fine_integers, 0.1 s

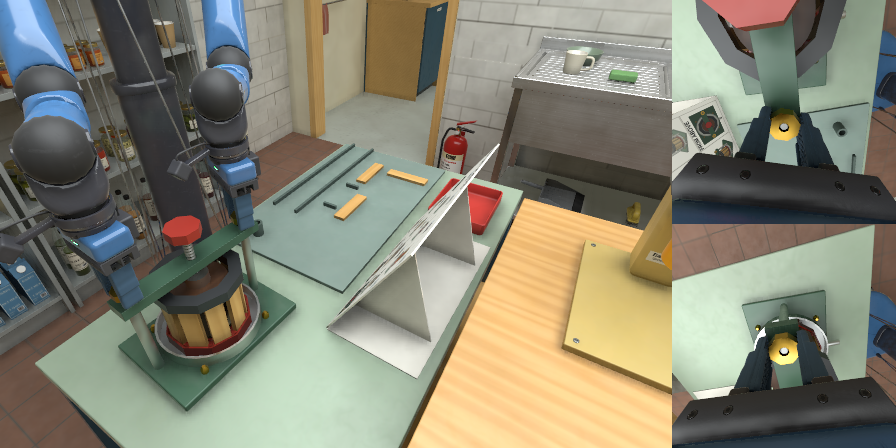R 669 -234 1006, 0 0 -100, -94 -34 0, 32. L 595 -18 1005, 0 0 -100, -100 -2 0, 32. Base. Camera 1174 -204 1420, -66 45 -60, 57 82 -1
66916,-23428,100615,25674,-18056,-21,3245,59495,-1763,100476,-22376,22023,-13,3242,0,0,0

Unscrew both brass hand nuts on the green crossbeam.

66995,-23297,100573,29123,-11694,-14,2410,59569,-1860,100537,-26540,16776,2,2348,-4,10,1
